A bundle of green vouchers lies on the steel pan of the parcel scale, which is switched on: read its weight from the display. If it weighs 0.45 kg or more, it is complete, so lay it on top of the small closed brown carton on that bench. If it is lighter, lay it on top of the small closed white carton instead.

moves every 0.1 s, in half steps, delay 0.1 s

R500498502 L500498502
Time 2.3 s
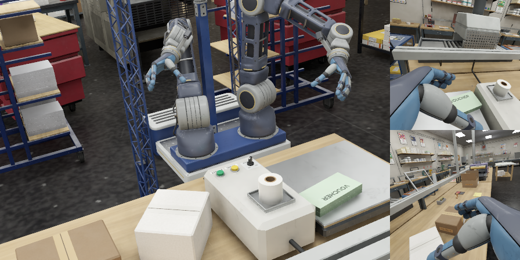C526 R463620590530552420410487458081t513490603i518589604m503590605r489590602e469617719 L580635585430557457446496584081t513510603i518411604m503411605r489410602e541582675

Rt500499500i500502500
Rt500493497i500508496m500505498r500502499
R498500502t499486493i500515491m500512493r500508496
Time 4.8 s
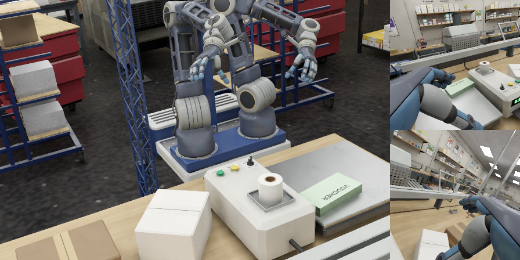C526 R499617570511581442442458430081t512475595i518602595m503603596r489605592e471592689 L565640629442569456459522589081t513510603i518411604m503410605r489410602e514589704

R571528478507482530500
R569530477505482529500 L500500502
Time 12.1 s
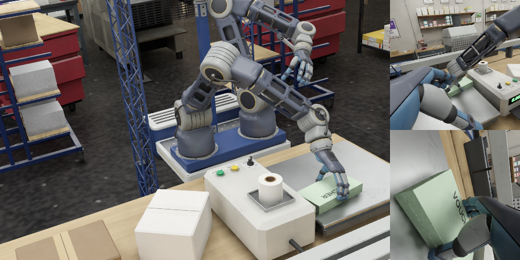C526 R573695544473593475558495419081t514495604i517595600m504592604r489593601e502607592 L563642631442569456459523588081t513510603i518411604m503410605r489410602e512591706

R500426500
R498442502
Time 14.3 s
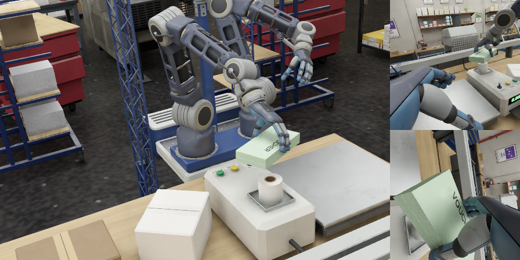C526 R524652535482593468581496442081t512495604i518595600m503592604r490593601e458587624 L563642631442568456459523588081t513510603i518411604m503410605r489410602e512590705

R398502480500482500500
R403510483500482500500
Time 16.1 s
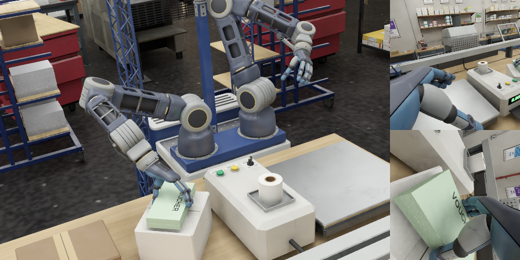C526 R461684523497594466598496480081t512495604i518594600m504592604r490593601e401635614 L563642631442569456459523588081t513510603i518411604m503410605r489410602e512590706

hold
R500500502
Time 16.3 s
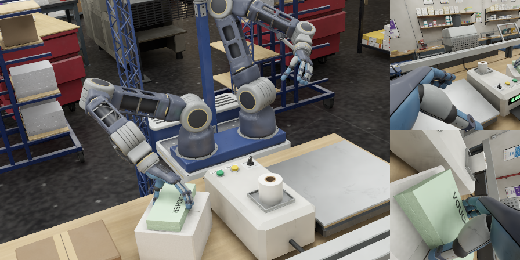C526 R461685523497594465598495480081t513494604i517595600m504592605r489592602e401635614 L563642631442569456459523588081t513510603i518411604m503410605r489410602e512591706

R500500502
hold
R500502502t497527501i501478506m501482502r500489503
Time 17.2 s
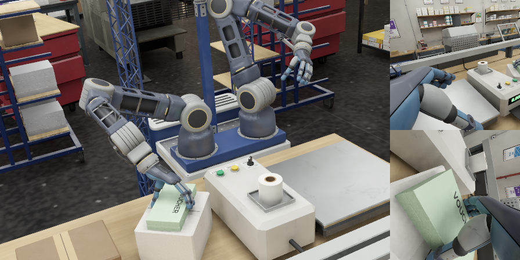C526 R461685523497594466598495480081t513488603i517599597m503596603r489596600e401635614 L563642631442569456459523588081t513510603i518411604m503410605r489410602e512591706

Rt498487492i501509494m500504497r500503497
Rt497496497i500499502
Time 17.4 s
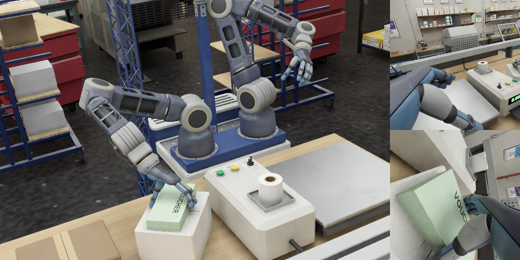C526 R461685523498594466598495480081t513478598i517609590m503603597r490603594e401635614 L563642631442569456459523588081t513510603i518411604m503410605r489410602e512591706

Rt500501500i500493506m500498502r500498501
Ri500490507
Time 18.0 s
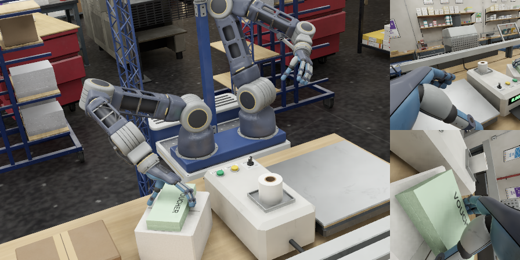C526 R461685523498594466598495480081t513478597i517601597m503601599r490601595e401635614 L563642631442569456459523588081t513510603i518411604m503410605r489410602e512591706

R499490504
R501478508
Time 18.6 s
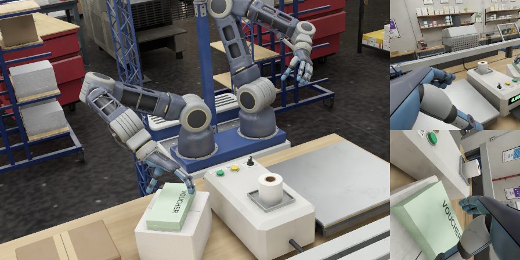C526 R461675528497594465598496480081t513478597i517600597m503601599r490601595e401631618 L563642631442569456459523588081t513510603i518411604m503410605r489410602e512591706

R504430560
R504434558
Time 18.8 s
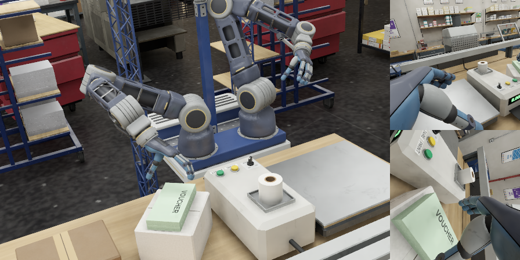C526 R462666536497594465598495480081t513478597i517600597m503601599r490601595e402625627 L563642631442569456459523588081t513510603i518411604m503410605r489410602e512591706

R502448545
R501466531
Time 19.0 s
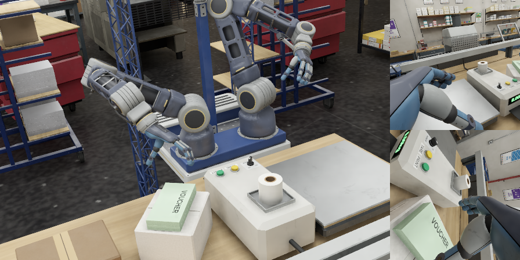C526 R462661540497594465598496480081t513478597i517600597m503601599r490601595e402623630 L563642631442569456459523588081t513510603i518411604m503410605r489410602e512591706

R501482516
hold
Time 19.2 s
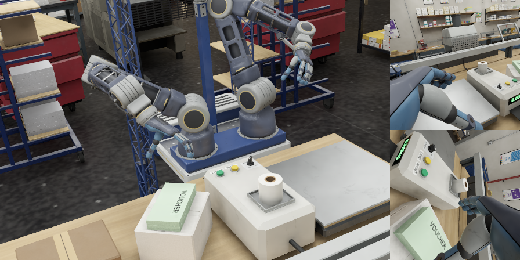C526 R462658543497594465598496480081t513478597i517600597m503601599r490601595e402622633 L563642631442569456459523588081t513510603i518411604m503410605r489410602e512591706

R500498502
hold
R500498502
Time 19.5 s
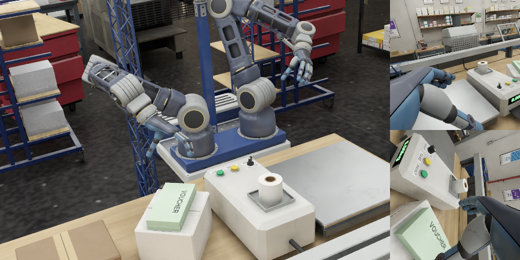C526 R462658543498594466598495480081t513478597i517600597m503601599r490601595e403622634 L563642631442569456459523588081t513510603i518411604m503410605r489410602e512591706

hold
hold
R502498502
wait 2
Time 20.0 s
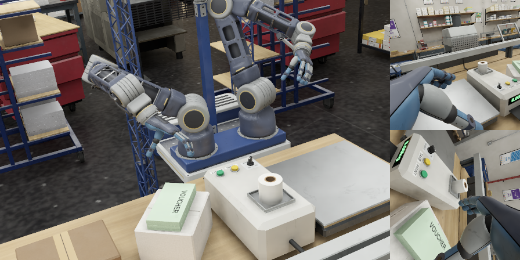C526 R462658543498594466598495480081t513478597i517600597m503601599r490601595e403622634 L563642631442569456459523588081t513510603i518411604m503410605r489410602e512591706

hold
hold
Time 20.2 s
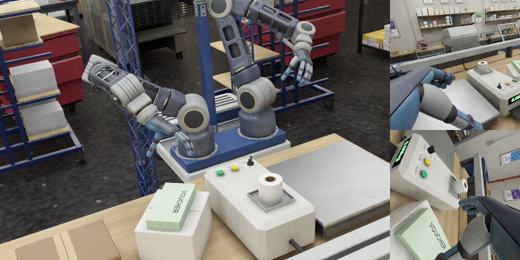C526 R462658543498594466598495480081t513478597i517600597m503601599r490601595e403622634 L563642631442569456459523588081t513510603i518411604m503410605r489410602e512591706

hold
hold
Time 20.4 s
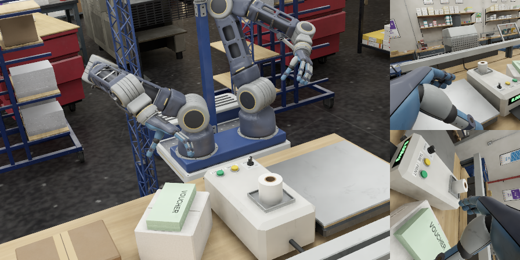C526 R462658543498594466598495480081t513478597i517600597m503601599r490601595e403622634 L563642631442569456459523588081t513510603i518411604m503410605r489410602e512591706

hold
hold
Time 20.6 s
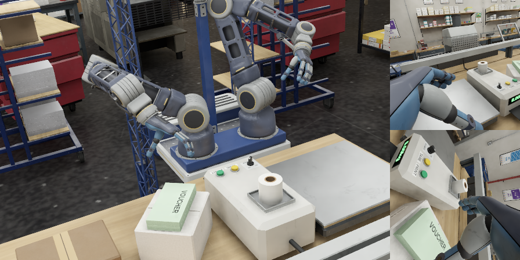C526 R462658543498594466598495480081t513478597i517600597m503601599r490601595e403622634 L563642631442569456459523588081t513510603i518411604m503410605r489410602e512591706

hold
hold
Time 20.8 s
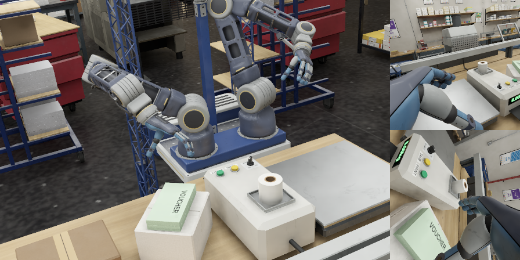C526 R462658543498594466598495480081t513478597i517600597m503601599r490601595e403622634 L563642631442569456459523588081t513510603i518411604m503410605r489410602e512591706

done
